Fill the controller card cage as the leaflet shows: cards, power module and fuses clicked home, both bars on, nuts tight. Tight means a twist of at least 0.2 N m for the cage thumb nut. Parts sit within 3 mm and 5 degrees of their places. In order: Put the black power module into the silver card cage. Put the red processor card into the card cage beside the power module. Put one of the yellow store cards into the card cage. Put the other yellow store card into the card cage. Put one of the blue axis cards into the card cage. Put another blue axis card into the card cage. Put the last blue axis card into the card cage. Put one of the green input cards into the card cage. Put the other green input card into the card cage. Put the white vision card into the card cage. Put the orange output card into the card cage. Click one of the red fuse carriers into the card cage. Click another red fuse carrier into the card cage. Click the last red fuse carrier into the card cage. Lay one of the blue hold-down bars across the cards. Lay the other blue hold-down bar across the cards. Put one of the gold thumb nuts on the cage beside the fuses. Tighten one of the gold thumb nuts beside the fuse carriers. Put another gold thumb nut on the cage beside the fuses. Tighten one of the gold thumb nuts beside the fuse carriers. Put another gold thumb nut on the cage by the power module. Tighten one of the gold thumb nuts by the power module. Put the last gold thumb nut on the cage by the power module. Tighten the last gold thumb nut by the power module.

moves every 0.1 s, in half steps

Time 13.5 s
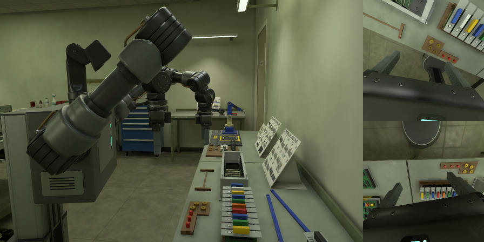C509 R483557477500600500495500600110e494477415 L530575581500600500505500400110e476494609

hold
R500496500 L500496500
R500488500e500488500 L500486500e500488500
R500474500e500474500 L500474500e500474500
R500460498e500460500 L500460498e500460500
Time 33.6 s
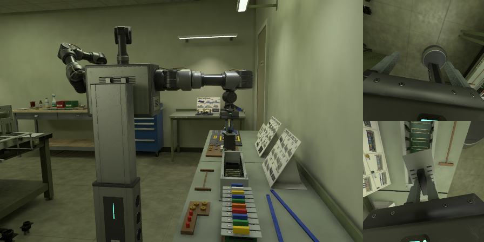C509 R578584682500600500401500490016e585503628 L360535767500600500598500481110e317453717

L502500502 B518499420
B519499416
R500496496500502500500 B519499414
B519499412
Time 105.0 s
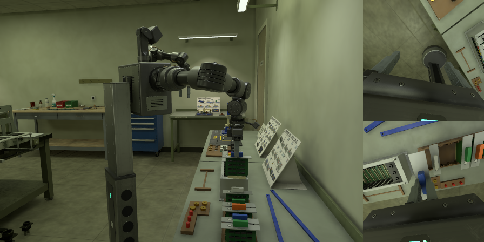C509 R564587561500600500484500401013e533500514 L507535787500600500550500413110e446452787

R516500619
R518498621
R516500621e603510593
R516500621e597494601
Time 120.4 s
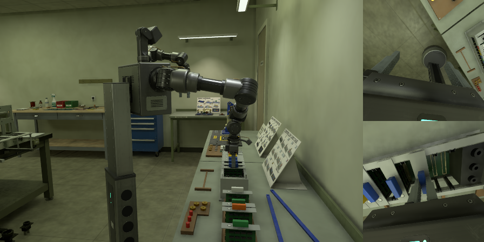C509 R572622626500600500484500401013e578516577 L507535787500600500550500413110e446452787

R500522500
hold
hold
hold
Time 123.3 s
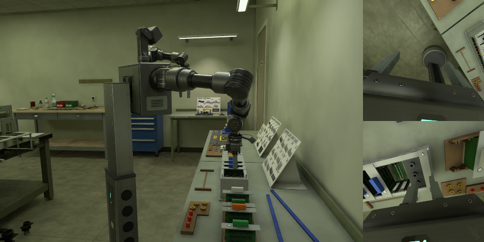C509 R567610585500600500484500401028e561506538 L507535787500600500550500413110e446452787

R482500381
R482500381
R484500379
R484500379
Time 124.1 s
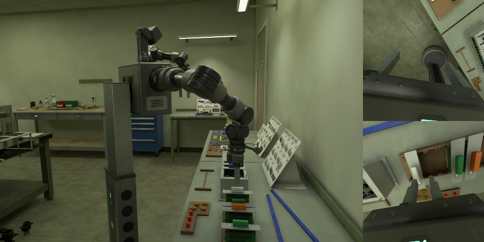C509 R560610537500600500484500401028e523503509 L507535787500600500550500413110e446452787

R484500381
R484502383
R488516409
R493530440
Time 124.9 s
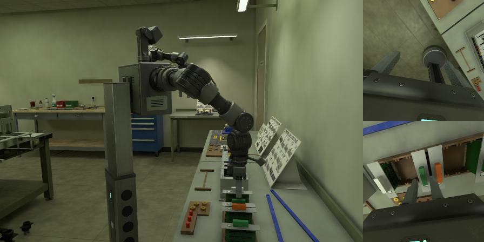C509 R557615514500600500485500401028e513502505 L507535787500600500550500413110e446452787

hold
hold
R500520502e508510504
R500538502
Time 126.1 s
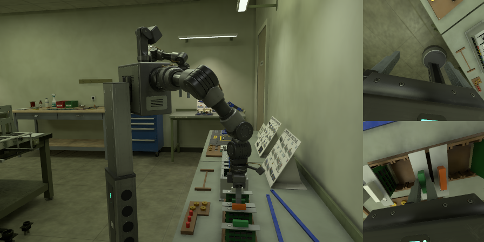C509 R557623514500600500484500401014e521504508 L507535787500600500550500413110e446452787

R500500500
hold
hold
R500470500
R500436500
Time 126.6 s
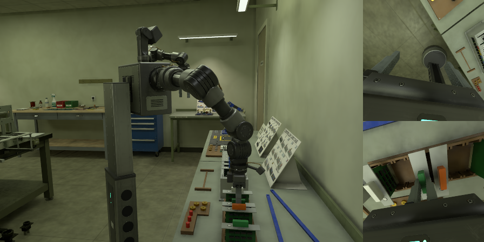C509 R557622514500600500485500401013e519503507 L507535787500600500550500413110e446452787

R498404500
R496390502e435476481
R498382504e441476487
R500388510e455480490
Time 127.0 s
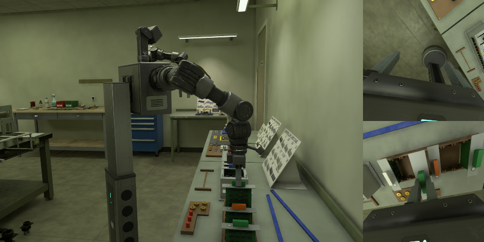C509 R557601514501600500484500401013e507498503 L507535787500600500550500413110e446452787

R506410538e488474499
R512436572e518470505
R515468601e551474514
R518488615e565490517
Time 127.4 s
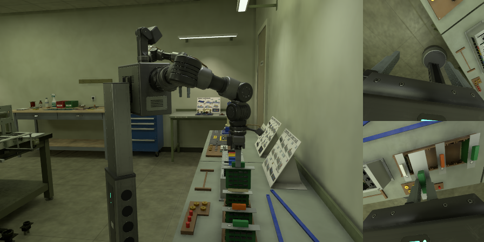C509 R558587526500600499484499401013e508493504 L507535786500600500550500413110e446452787

R516498621e573508520
R516500617e577524526
R516500617
R516500615
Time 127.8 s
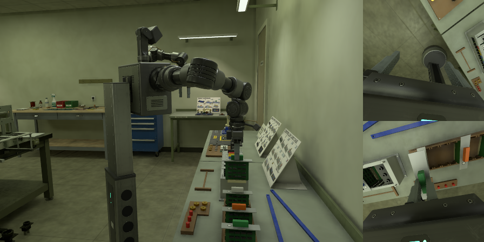C509 R562587549500600499484499401013e524497509 L507535787500600500550500413110e446452787

R516498615
R518500619
R516500619
R516500617e600526577
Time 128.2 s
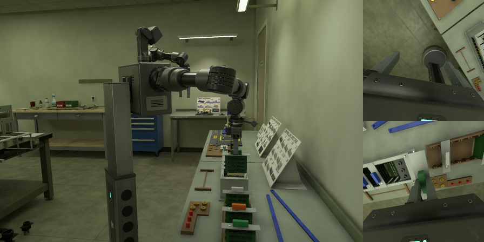C509 R565587573500600500484500401013e543503520 L507535787500600500550500413110e446452787

R516500617e598512587
R518498617e595498595
R516498617e589488604
R516498617e584472612
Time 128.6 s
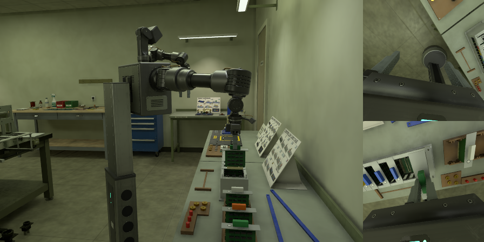C509 R568587596500600500484500401013e562504539 L507535786500600500550500413110e446452787

R516498617e576460618
R516498617e564454627
R516498615e552458626
R516498615e542472620
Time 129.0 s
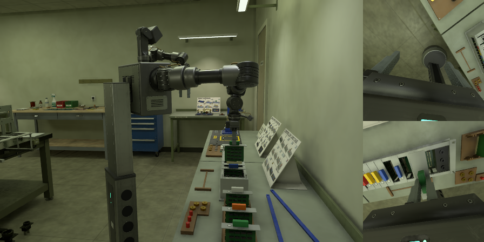C509 R572587619500600499484499401013e575496564 L507535787500600500550500413110e446452787

R516498615e532492615
R516500613e523496611
R516504613
R515512607
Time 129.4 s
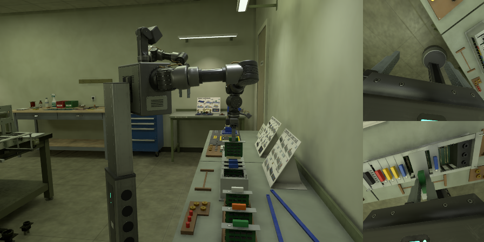C509 R575588642500600499484499401013e580494587 L507535787500600500550500413110e446452787

R510530578
R506544542
R503534512
hold
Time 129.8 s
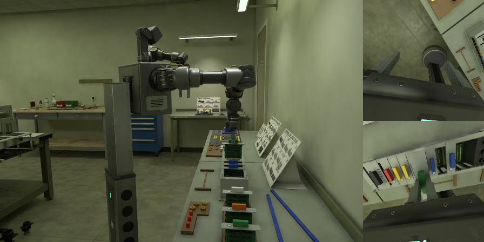C509 R576594653500600499484499401013e581499598 L507535787500600500550500413110e446452787

hold
hold
hold
hold
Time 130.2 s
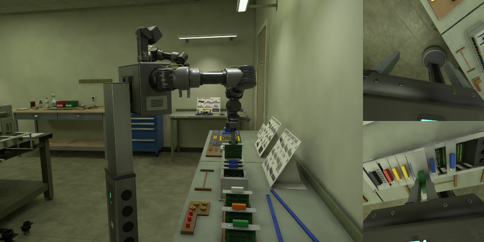C509 R576594653500600500484500401013e581500598 L507535787500600500550500413110e446452787

R500514500
R502526498
R500536498
R500536500
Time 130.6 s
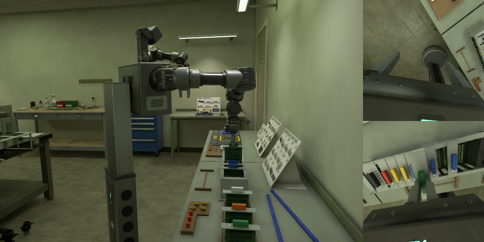C509 R577599653500600500484500401013e581502599 L507535787500600500550500413110e446452787

R498550500
R500562500
R500574500
R502576500
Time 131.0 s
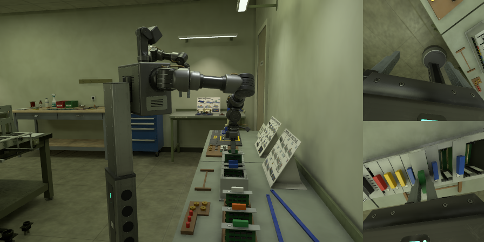C509 R576611653500600500484500401013e580511601 L507535787500600500550500413110e446452787

R500562500e495536512
R500544498
R500534498
R500530498
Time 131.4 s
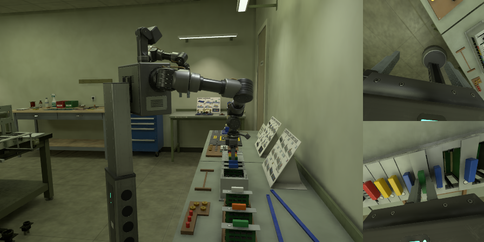C509 R576620653500600500485500401013e579517602 L507535787500600500550500413110e446452787

R500526498
R500526498
R500522498
hold
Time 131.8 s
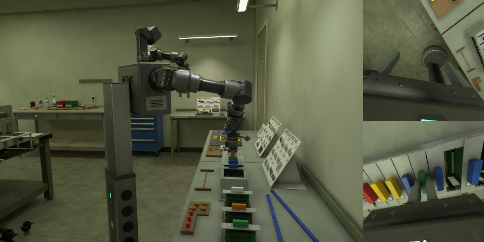C509 R576622653500600500484500401013e579518603 L506535787500600500550500413110e446452787

hold
hold
R502508498
R502498498
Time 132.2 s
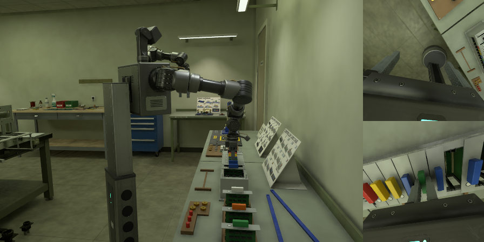C509 R576622653500600500484500401013e579518603 L506535787500600500550500413110e446452787

hold
hold
hold
hold
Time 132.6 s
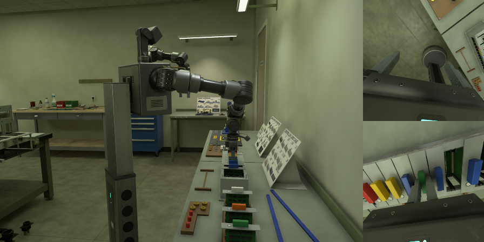C509 R576622653500600500484500401013e579518603 L507535787500600500550500413110e446452787

hold
R500498500500500500515
R500500500
hold
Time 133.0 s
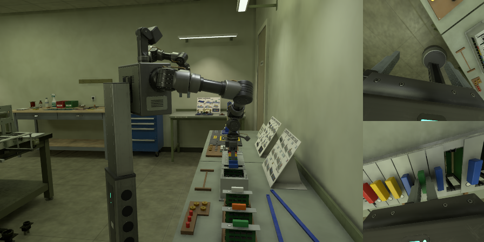C509 R576622653500600500484500401014e579518603 L507535787500600500550500413110e446452787

hold
R498500502
hold
hold
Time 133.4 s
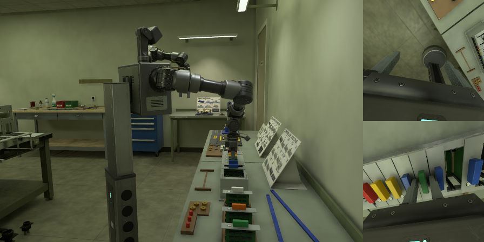C509 R576622653500600500484500401028e579518603 L507535787500600500550500413110e446452787

hold
hold
R500468496
R497440486
R494434454
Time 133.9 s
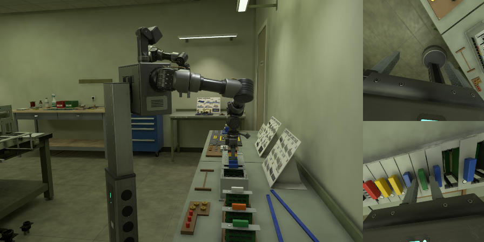C509 R576617652501600500484500401028e580515601 L507535787500600500550500413110e446452787

R486454419
R485474391e497474398
R484490381e490480386
R482500381500500502500
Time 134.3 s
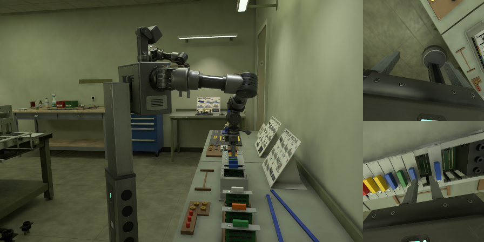C509 R574610633501600500484500401028e579509582 L507535787500600500550500413110e446452787

R482502383
R484498383
R482500383
R480500381
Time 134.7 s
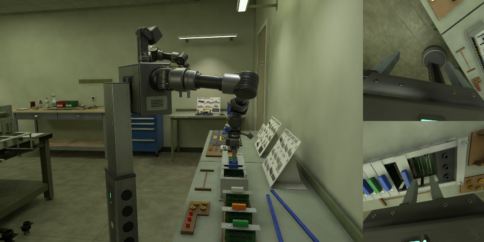C509 R570610610500600500484500401028e573508558 L507535787500600500550500413110e446452787

R482500381
R482500381
R482502381e425486394
R482500383
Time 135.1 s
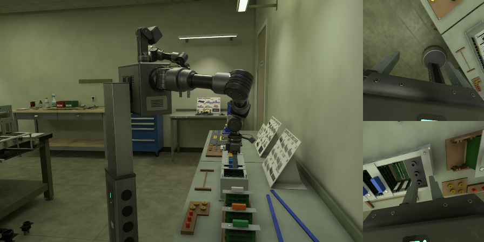C509 R567610586500600500484500401028e559507536 L507535786500600500550500413110e446452787

R484500385
R482500381
R482500379
R482500381
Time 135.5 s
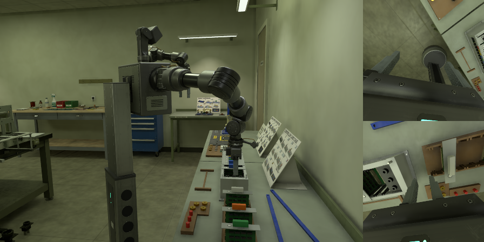C509 R563610562500600500485500401028e541505518 L507535787500600500550500413110e446452787

R484500383
R484500383e405496451
R482500381
R482500383
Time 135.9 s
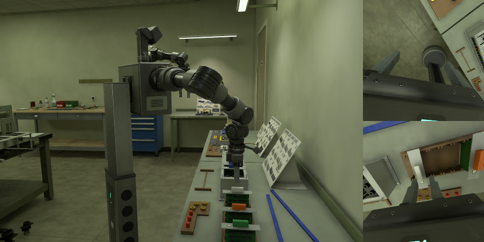C509 R560610539500600500484500401028e522504508 L507535787500600500550500413110e446452787

R482500381
R484500383
R484500383e453496486
R484500383
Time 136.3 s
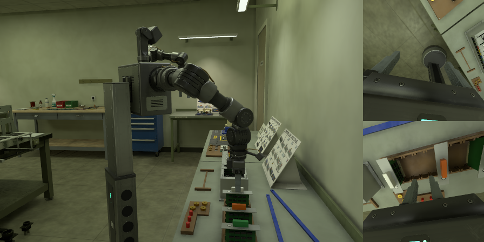C509 R557610515500600500485500401028e511502504 L507535787500600500550500413110e446452787

R482500383
R482500381
R482500381e494502498
R484500383
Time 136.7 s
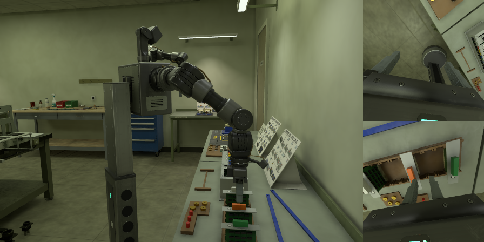C509 R553610492500600500485500401028e507501503 L507535787500600500550500413110e446452787

R484502387
R488516412
R491528444
R497524474
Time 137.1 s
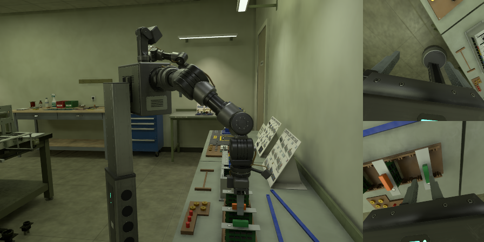C509 R550613474500600500485500401028e512504505 L507535786500600500550500413110e446452787

R500510490
hold
hold
hold
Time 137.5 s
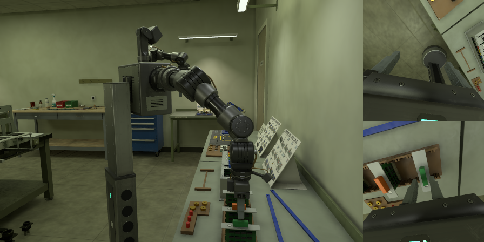C509 R550615473500600500484500401028e513504505 L507535787500600500550500413110e446452787

hold
R500518498
R502534496e535504512
R508530492498500498500e555488519
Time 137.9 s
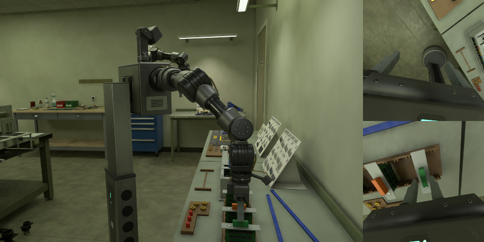C509 R551618472500600500484500401028e516505506 L507535787500600500550500413110e446452787

R502522498e563480521
R494518506500500500500e551486520
R492522508e537502518
R496516504502500500500
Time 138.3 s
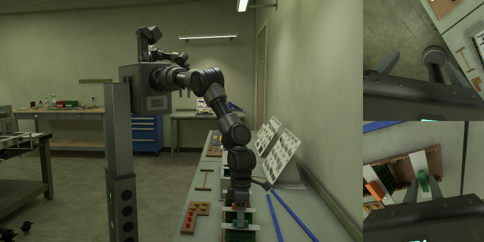C509 R550622473500600499484499401028e527503510 L507535787500600500550500413110e446452787

hold
hold
hold
R500500500500500500472
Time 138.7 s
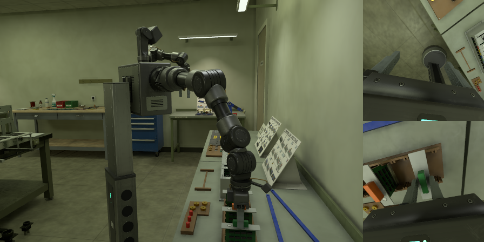C509 R550623472500600500484500401028e528504511 L507535786500600500550500413110e446452787

hold
hold
hold
hold
hold
